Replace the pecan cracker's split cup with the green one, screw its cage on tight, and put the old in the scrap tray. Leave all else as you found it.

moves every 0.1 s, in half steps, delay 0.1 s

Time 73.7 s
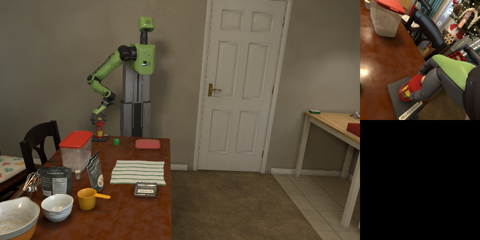C516 R360659751501600502437503422051t519508625i522574625m504575626r487571622e326587821

R506502508500392500500i499491498m500494498
R504502508501392498500
R501502508503396500500t495524496
R498502509503398500500
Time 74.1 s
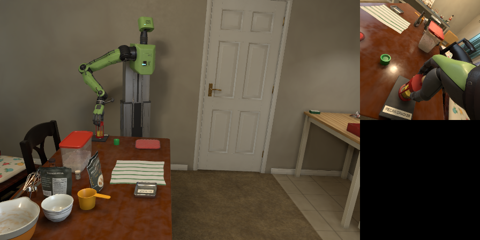C516 R362660752498600503522503403051t517510624i521575625m504577625r487571622e314565813

R495502509501412496500
R492500506498426496500m500491498r500496499
R491500508493434496500
R489498507490442497500
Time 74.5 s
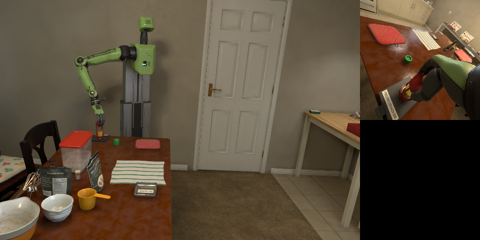C516 R362660753500600499566499425051t516510624i521575625m504578625r487571622e313555804

R491498505493464499500
Ri499487497m501489497r501496499
hold
hold
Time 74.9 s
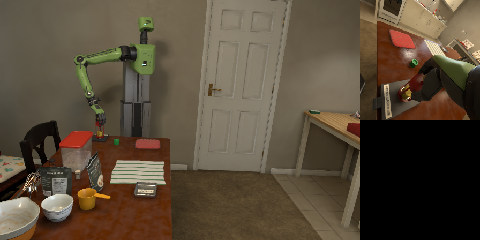C516 R362659754501600496578497437051t516512624i521577625m504579626r487572622e313553802

R494500501500502500500t498510499i500493499m500494499r500498499
R494500501503506500500t500499500i500499500m500499500r500499500
R496500499503510500500t500498500i500501500m500501500r500501500
R496502499504516501500t500497500i500502500m500502500r500502500
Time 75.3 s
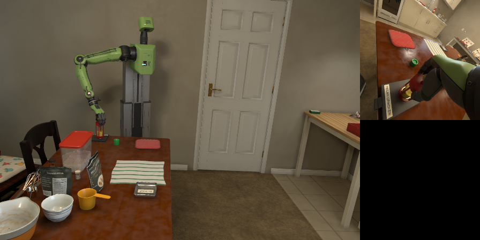C516 R362659754501600498575498434055t517510624i522579625m504581626r487573622e313553801

R498504496507536504500t500496500i500503500m500503500r500503500
R499504494508556506500t500494500i499507500m500506499r500509500
R502502494506568505500t499497500i499508500r500514500
R502498494502578504500i499505500m500503499r501511499
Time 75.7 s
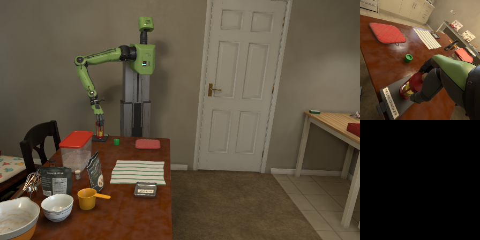C516 R361660753498600504539504408067t516505624i521588625m504588626r487585622e313556805

R501498496499590502500t499501500i500501500
R498498496497600500500
R495498496497604500500i500499500
R495500496499604502500
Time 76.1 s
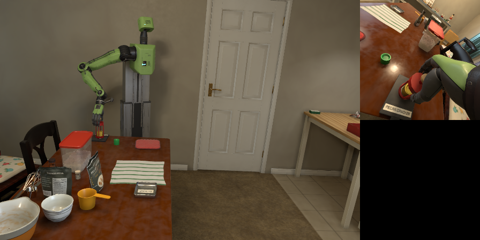C516 R360659753501600503473503404066t515506624i521588625m504588625r488588621e318574819

R497500495500604500500
R497498495500606500500
R494498498500606503500
R494500498499604504500
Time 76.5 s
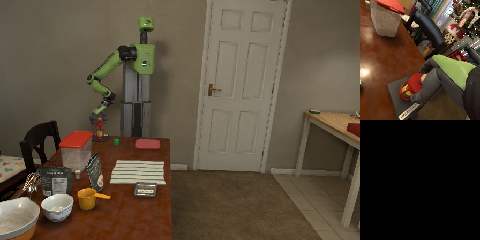C516 R360659752503600501412503453066t515506624i521587625m504588625r488588621e335595820

R496500499496600507500
R496498502492588509500
R497498500494554508500
hold
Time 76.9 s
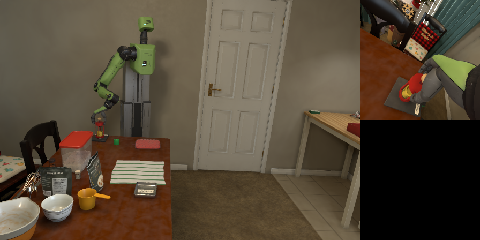C516 R360659752497600496401498512066t515506624i521587625m504588625r488588621e347604813

R497500500
hold
Rt500505500i500496500m500496500r500495500
Rt500502500i500489500m500489500r500489500
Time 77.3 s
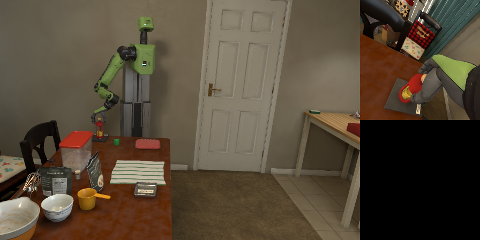C516 R359659752497600496401497513063t515507624i521585625m504585625r488585621e348605813

R501500498503498500500t500507500i500498500m500499500r500495500
R500500497503496500500t500514500i500498500m500501500
R498500499501494498500t501522498i500496499m500501499
R497500500504484498500t501522497i500493499m500497499
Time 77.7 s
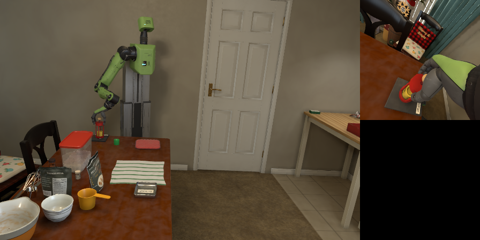C516 R360659751498600497401498510056t515511624i521580625m504583625r488582621e348605813

R496500502505468497500t501525496i500490499m500493499r500498500
R494500501505440494500t500524496i500490499m500493499r500494500
R496500502504412493500
R497500503502398494500t497524496
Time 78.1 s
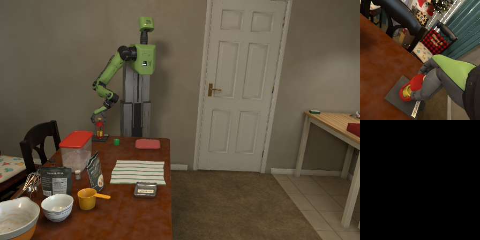C516 R360659751502600501409503458050t520511625i521575625m504578624r488577621e339599818

R499500504501392498500i499495499m501497500
R502500504500390500500t497526496i499494499m500497500
R502502507500390500500
R502502507500390500500
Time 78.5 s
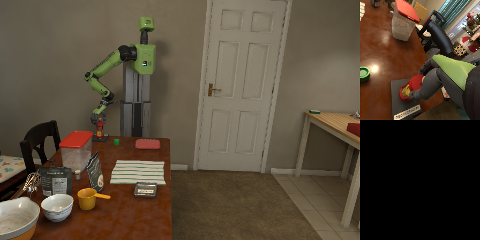C516 R361659751501600503459503409050t522511625i521575625m504577625r488576621e321580820

R499502507503390500500
R498504506503394500500
R496504505503400500500t495523496i500492499m501496499
R493502505500412497500i500491499m501495499
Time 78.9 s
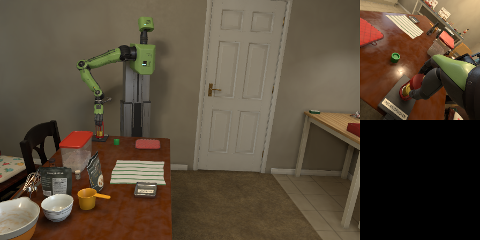C516 R362659753498600502543503410050t522513625i521577625m504579625r488576621e313559808

R492502504497426495500
R490500502491434495500
R489498504486442499500
R492498501490464500500
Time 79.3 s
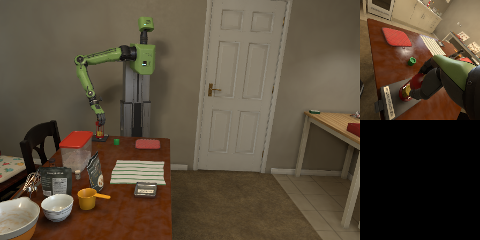C516 R361659754501600495579496439050t522515624i522579626m504581625r488576621e313553802

Rt495520497i499488498m500492498
hold
R498500496498498499500
Ri499487498m500490498
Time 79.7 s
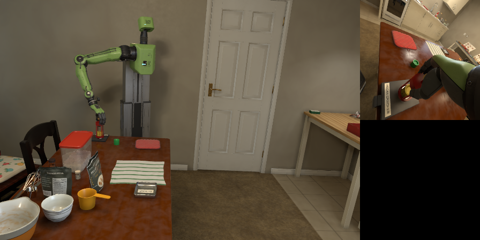C516 R361659754501600495580496441050t522516624i522579626m504582625r488576621e313553802

R498502496r500497500
Rt496514498i499490499m500492499r500498500
R498500496500502500500t499505500i500497500m500498500r500499500
R497500495503506500500t500499500i500501500m500501500r500502500
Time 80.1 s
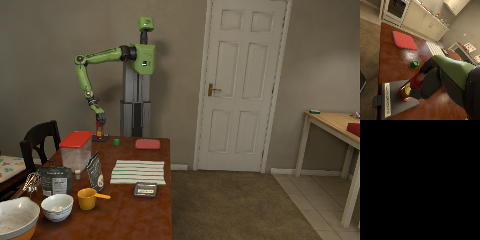C516 R361659754501600496580496440051t522514625i522579626m504582626r487576621e313553801

R497500495503510500500t500498500i500502500m500502500r500503500
R499502494504516501500t499497500i500503500m500503500r500504500
R502504494507536504500t499496500i500504500m500504500r500505500
R502504494509556505500t496493500i499506500m500505500r500509500
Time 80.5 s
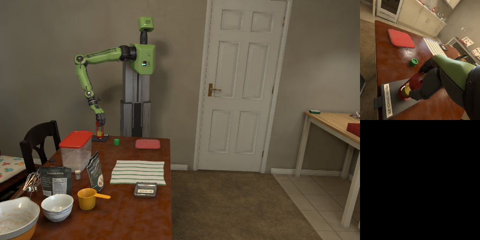C516 R361660753499600501566501424060t522510625i522584626m504586626r487581621e313553801

R504502495507568504500t494494500m500502500
R504500495503574503500t495497500i499502500
R501500496500588503500t497500500
R498500496499602502500t498501500
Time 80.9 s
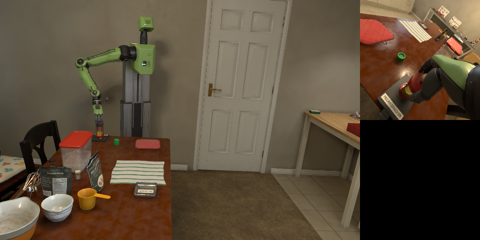C516 R361660752499600504518504402066t517506625i521587626m504587626r487587621e314562811

R497500495497610500500
R497498495498610499500
R497498495500610500500
R495500496502610501500
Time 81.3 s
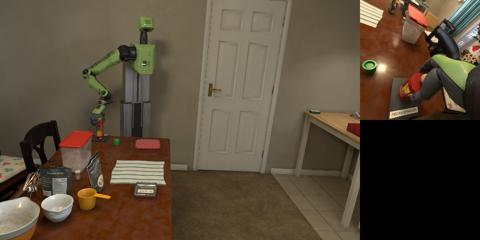C516 R360659752503600502431504428066t515507625i521587626m504587626r487587621e326586822

R494500498500610503500
R493500499498610506500
R494500501494604508500
R496500502490592510500
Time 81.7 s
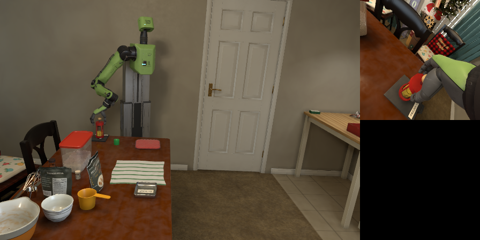C516 R360660752501600498400501492066t515507625i521587626m504587626r487587621e343602816

R496500502492556506500
R497500500497518503500
hold
hold
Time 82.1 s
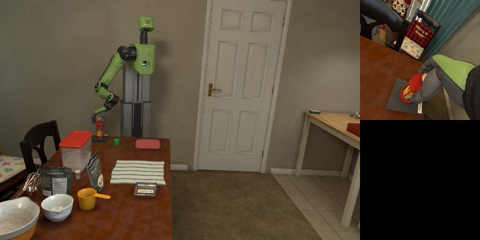C516 R359660752497600495401498516066t515507625i521587626m504587626r487587621e348605813

Rt500503500i500498500m500496500r500495500
R501498498500498500500t500510500i500490500m500489500r500489500
R501498498501496498500t500506500m500495500r500495500
R500500500503494500500t500497499i500496499m500494499r500495500
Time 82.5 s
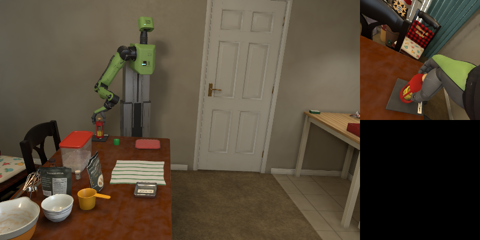C516 R359660752497600495401498515055t515509625i521579626m504580626r487579621e348604813

R499500502506484499500t500500499i500500499m500498499r500495500
R500498500510470498500t500509499i500496499m500496499r500494500
R501498498508440494500t501519499i500491499m500495499
R501500498505410491500t501523498i500489499m500494499
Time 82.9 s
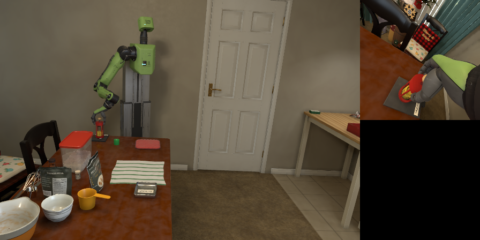C516 R360660751500600500401500489052t516509624i521576625m504578625r487574621e343602816

R502498501502396494500t500522498
R503500503501392496500t499525497i500490499m501492499r500497500
R506500502498390499500t497525497
R506500505500390500500t495525496
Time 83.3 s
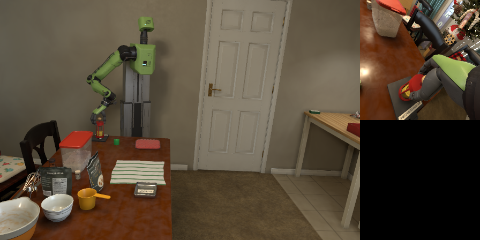C516 R361659751501600503448503415051t519509625i521574625m504575625r487571621e326586821

R505502507500388500500
R505504507501390498500t495524496i499492498
R501504508503392500500m500494498
R498504509501398498500t496522497
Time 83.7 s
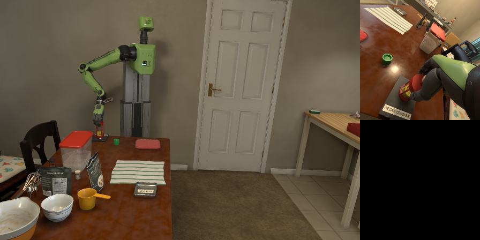C516 R362659752498600503518503402051t517510625i521575625m504577625r487571621e314564812

R495504506500412497500t496521497
R492500506498426496500t497522497m501492499r500497499
R491500508493434496500t497523497i500490499
R489500507487440497500m501491498
